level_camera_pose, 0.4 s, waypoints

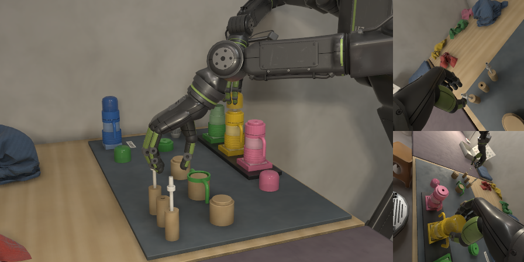R 111 284 1315, -1 100 0, -33 0 -95, 40, tips 15 18 124, 21 74 126, 4 73 126, -12 66 122, -28 88 110. L -48 306 829, 0 100 1, 100 0 1, 29, tips 15 -24 125, 21 -69 126, 4 -69 126, -13 -69 122, -28 -71 109. Base. Camera 470, 0 28 96, 100 1 0
R528571579499600500467500405040t500500500i500500500m500500500r500500500l500500500 L488576457500600501600500501029t500500500i500500500m500500500r500500500l500500500 B500500500

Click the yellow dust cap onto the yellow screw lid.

R528571579499600500467500405025t502527494i499483496m501488497l500501500 L487577456499600501600501502030
